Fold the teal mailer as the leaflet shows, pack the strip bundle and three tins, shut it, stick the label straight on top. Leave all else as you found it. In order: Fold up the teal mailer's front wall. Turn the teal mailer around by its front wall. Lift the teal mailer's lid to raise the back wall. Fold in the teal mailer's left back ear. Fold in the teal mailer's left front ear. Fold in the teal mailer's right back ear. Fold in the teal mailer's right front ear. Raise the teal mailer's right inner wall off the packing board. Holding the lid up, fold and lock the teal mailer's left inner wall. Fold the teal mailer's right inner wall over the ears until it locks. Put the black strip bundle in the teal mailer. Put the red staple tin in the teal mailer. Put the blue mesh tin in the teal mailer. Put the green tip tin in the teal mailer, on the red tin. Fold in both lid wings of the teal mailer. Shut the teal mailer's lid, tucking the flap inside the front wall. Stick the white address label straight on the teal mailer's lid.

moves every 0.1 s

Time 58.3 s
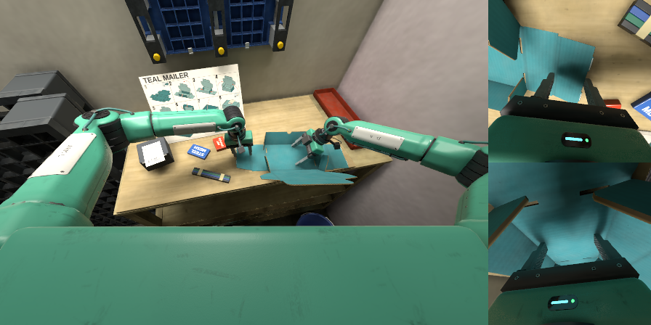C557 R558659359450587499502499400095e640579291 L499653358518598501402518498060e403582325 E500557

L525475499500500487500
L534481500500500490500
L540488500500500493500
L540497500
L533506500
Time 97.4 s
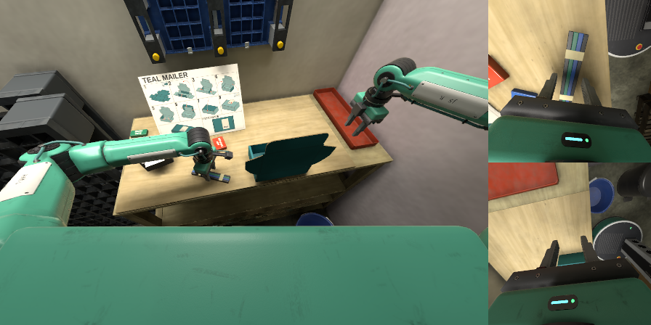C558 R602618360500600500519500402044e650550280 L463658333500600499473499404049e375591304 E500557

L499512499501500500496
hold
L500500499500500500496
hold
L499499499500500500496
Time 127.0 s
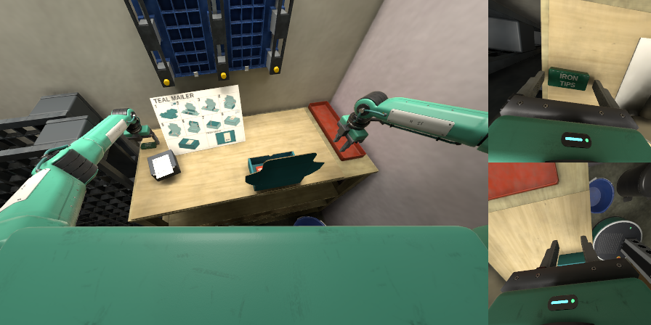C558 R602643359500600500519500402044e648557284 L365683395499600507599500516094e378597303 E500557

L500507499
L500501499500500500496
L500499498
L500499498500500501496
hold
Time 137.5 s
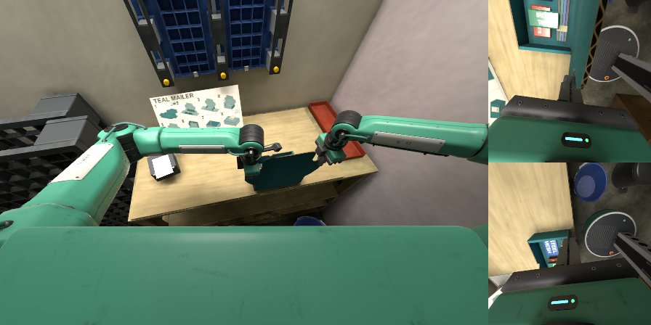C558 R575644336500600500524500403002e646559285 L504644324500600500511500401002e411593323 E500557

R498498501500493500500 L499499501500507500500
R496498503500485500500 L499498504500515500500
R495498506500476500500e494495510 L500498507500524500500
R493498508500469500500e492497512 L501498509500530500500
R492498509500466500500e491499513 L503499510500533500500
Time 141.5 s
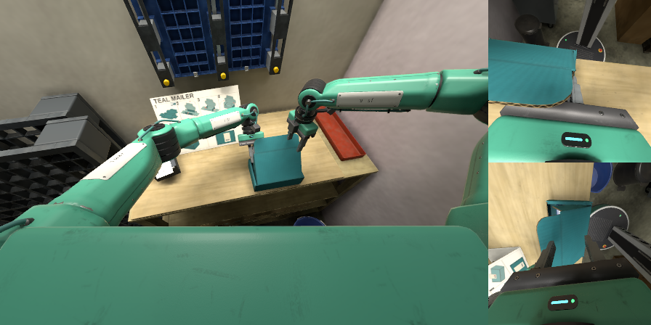C558 R547631351499600495532495405060e625544310 L511658349513572432401503485002e436595325 E500557

R476505497508522498500
R489508505503509499500
R498506506
hold
hold
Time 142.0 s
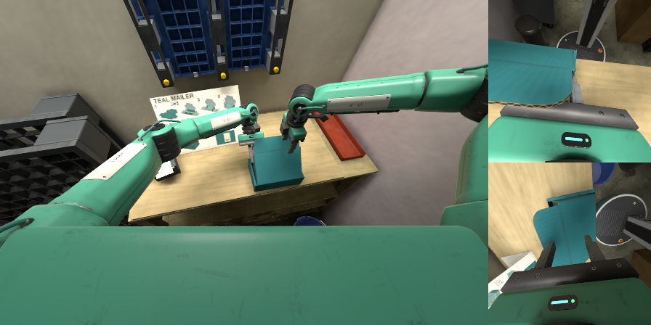C558 R543634352500600500519500402060e620544314 L511658349513572432401504485002e436595325 E500557

hold
L499499499500500500524
hold
R499499499
hold
L499497500
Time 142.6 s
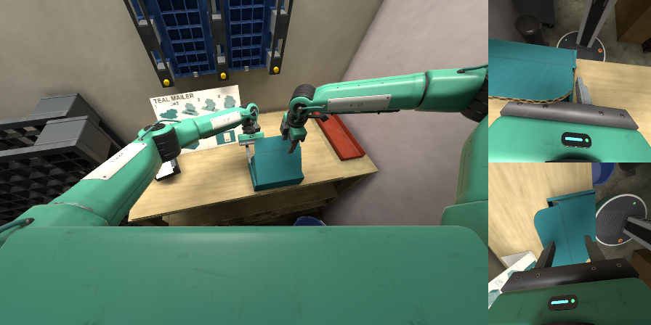C558 R543634352500600500519500402059e620544314 L511658349513572432401503485026e436595325 E500557

L498492504
L496487510500498498500
L494484517500494494500
L493489518500487488474
L493499514500479481500
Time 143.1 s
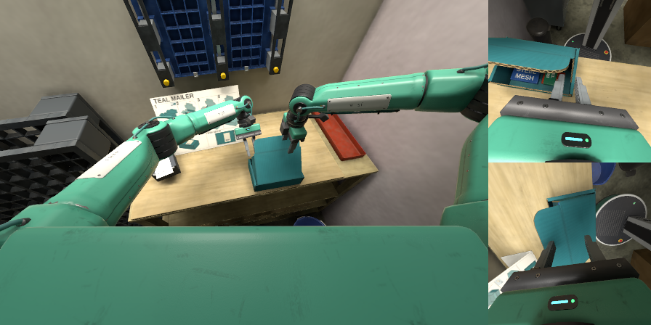C558 R543634352500600500519500402059e620544314 L509653356526570434404512475010e431593326 E500557

L492509510500473477500
L493513505500472476500
L495514500500472476500
L497516494500472475500
L503517490501475478500
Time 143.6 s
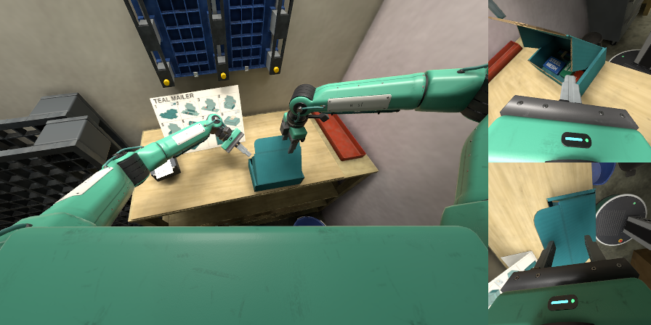C558 R543634352500600500519500402059e621544314 L507660358580546461441547434000e405613308 E500557

L516516487501482484500
L522514487500489490500
L516515489500495495500
R500502501 L506511493
R498507504500501500500
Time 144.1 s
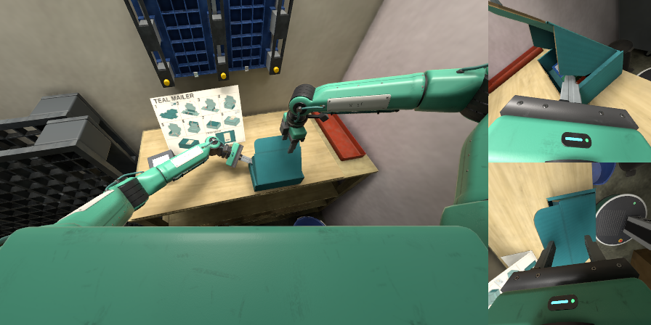C558 R543634353500600500519500402059e620545314 L513667354592531478463556426000e404626296 E500557

R497512507501501500503
R497517509503500501500 L500503497
R498521508504500501503
R499523504505500501500
R500525499505500501500
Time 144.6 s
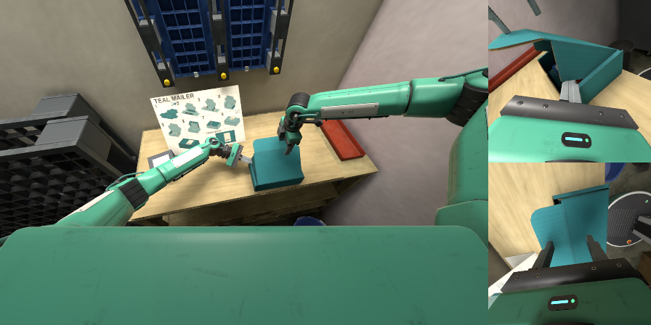C558 R542643357499600506518507402066e619550316 L514667354592531478464556426000e404626296 E500557

R501526493504500500500
R502524488
R503519487496500499500e496508503
R503511490498500500517e498504501
R501500498511500501500
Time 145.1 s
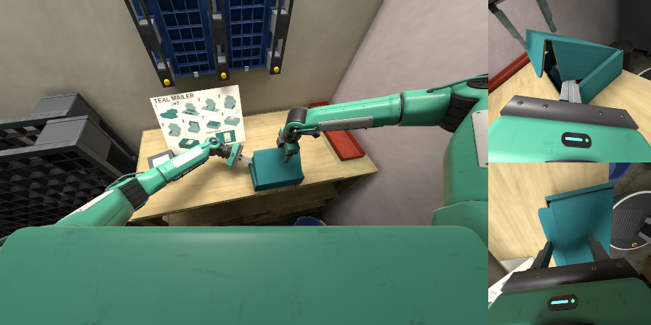C558 R542652354498599510518510402081e619554316 L514667353593531478464556426000e404626296 E500557

R500494501516500503500
R500494499509500502500
hold
hold
R500500499500500500500
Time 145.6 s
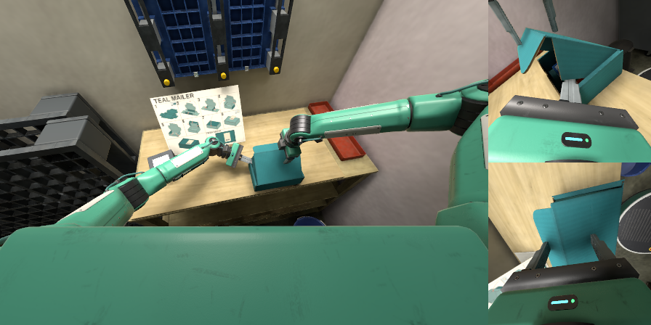C558 R542650355496597525517525405083e622554313 L513667354592531478464556426000e404626296 E500557

hold
hold
L500497500
L496491503
L482484507
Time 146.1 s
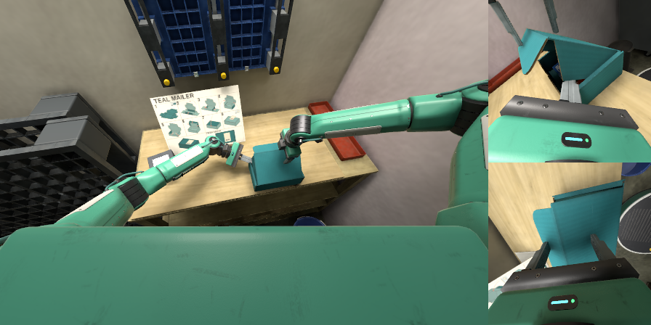C558 R542650355495597525517526405083e622554313 L513666354592532478463556426000e404625297 E500557

L469482505502501503500
L470485489511502510500
L480492472520503519500
L493499460524504524500
L501503456525504525500
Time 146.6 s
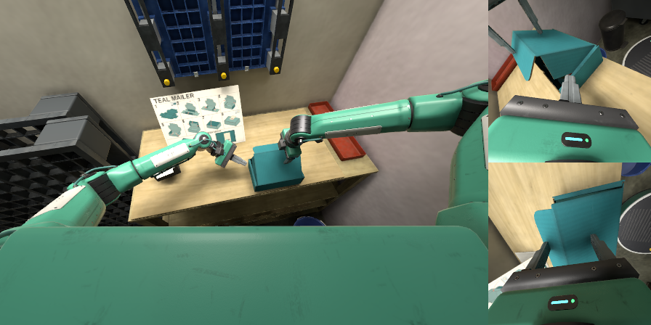C558 R542650355495597525517526405083e623554313 L502661346581557486446561442000e386614296 E500557

L504504456525505524500
L504503459524505523500e498478517
L504504458524504523500e509489517
L505505458525504524500
L512506460525504526500
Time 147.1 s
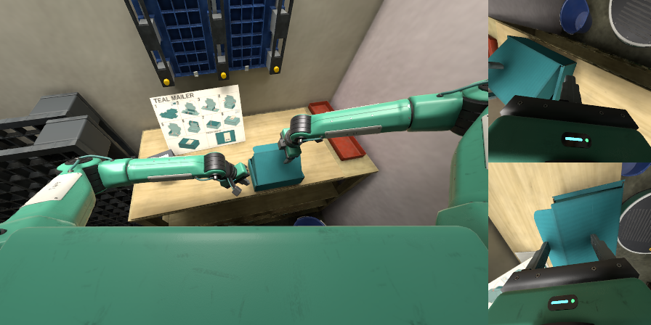C558 R542650355495597525517526405083e623554313 L504663322547587514417550475000e386606303 E500557

L521507465523503526540
L538510479516500524540
L554514494508498522540
L561515502503498520540e601501518
L558514505500497517540e593485516
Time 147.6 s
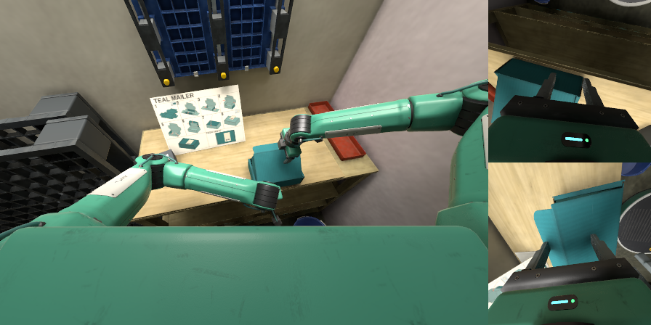C558 R542650355495597525517526405083e622554313 L525670313509593537402515485065e430614314 E500557

L545511509500498513540e574476514
R499500498 L529507513500498509526e548482507
L513503518500499504500
R498500498499500499487 L502501521
R500503497493500498500 L497499520
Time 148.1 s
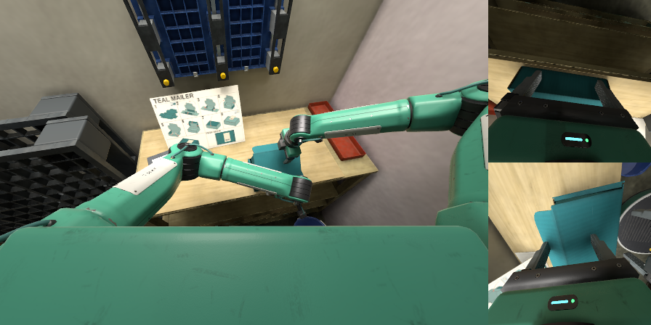C558 R542650355496597525517525405077e621554313 L539674322493593537402500482110e452606318 E500557

R503507495485500497481 L496499516
R504509494480500497500 L497499509500500500500
R502510494479500496490
R501511494480500496500
R500510495482500497496
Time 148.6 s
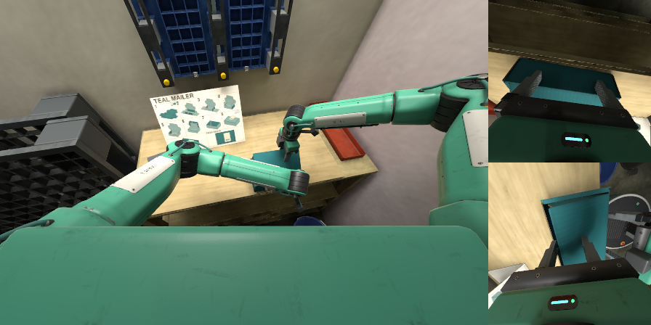C558 R543655354501600494518493402048e615555318 L539674326494593536401500483110e452605319 E500557

R499511497483500497500 L498499502
R499513499483500496500e474515514
R498515501482500496500e472517513
R498515502483500497500e470521513
R498513503487500498500 L498500502
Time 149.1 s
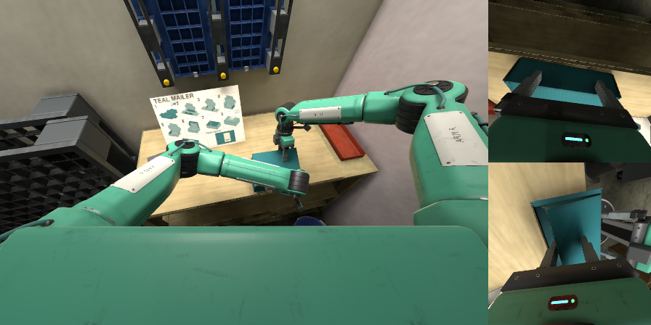C558 R543661354507593463516462409045e603563324 L539673326494593536401500483110e452605319 E500557

R498512503492500499504
R498508504504500501500
R498505506517500503506
R499502507523500503500
R499501506522499503508
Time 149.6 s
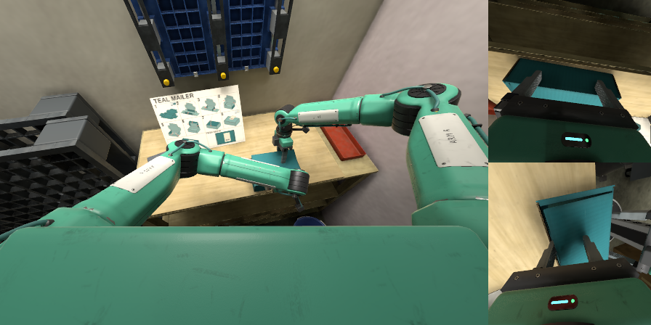C558 R543664357505596474516474405054e604563324 L539674326494593537402500483110e452605319 E500557

R498503507519499503500
R498505508517500503521
R498508508515500503500
R497511506514500503500
R498508504509500502500
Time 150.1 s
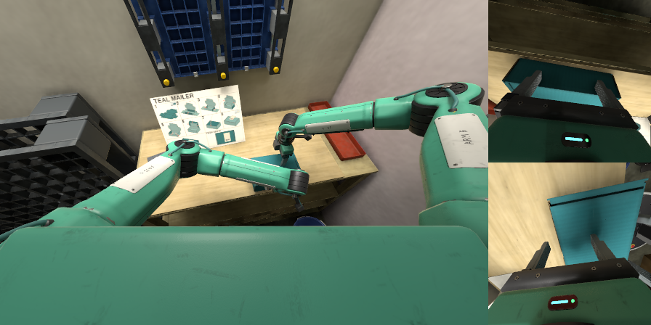C558 R542668361499600503517503402083e610562321 L539674327494593537402500483110e451605319 E500557

hold
hold
hold
hold
R499494502 L498499493500501500500
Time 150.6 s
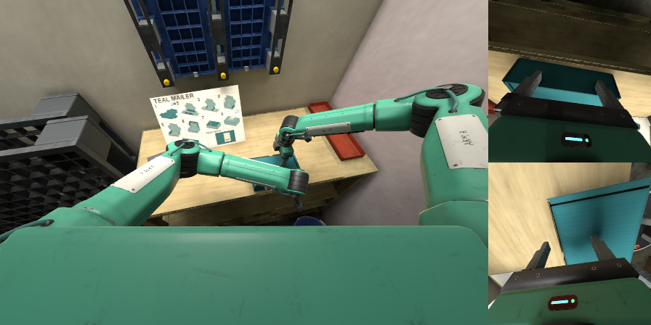C558 R542668361499600505517505402083e610562321 L539674327494593537402500482110e451605319 E500557

R500486501 L497497485500502500460
R508473498e512482494 L495484479500502500460
R519465493500500500460e521477488 L492470477500501501460e495495504
R540470488498501499460e533480478 L480461484497499504460e491481513
R557482483497502499460e541488469 L465462495494496508467e484470519
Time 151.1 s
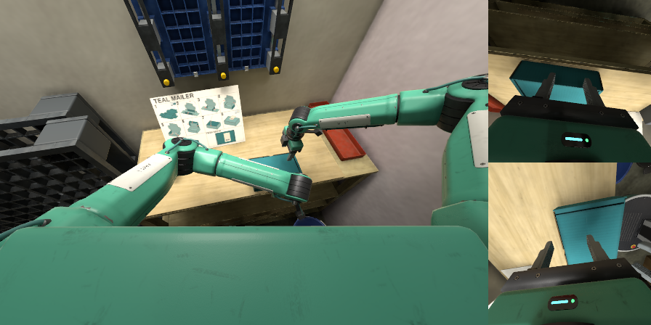C558 R551656359499600505517505402057e620553315 L534663318492593535401498484047e449602321 E500557

R558488484497502500460e540491466 L449474508491493513500e478461521
R549491485497501500462 L437492516489492518500e474459520
R533493489497500499500 L432499520487491519500e474458517
R520494493 L430500520487490519500e475461513
R508497497 L431500519487490519500e479466509
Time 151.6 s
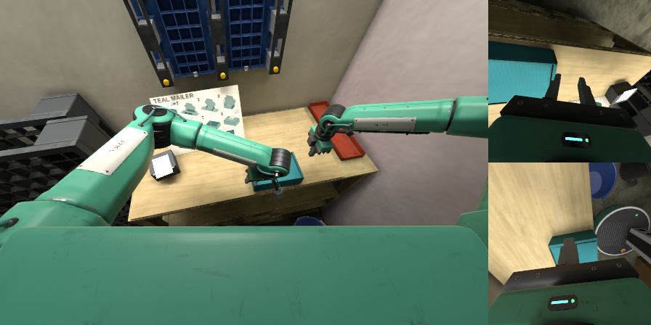C558 R574651353500600500515500401000e635550300 L502657326461591514410465474035e435581331 E500557

R502499498 L432500519487491520500e481472506
L432500520487491520500e485473505
L431500520487490519500e483484502
L432500520488490519500e481495499
L432501519488491519500
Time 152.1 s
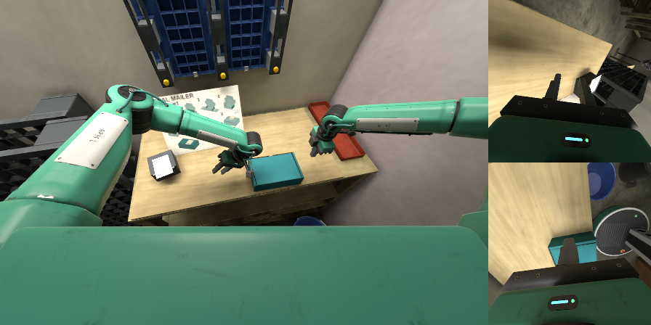C558 R575652352500600500515500401000e636550299 L466658337431571485434430473035e425570332 E500557

L432500519488491519500
L434500518488491519500
L441500516489492517500
L451500514491494514500
L466500510494496510500e504506499
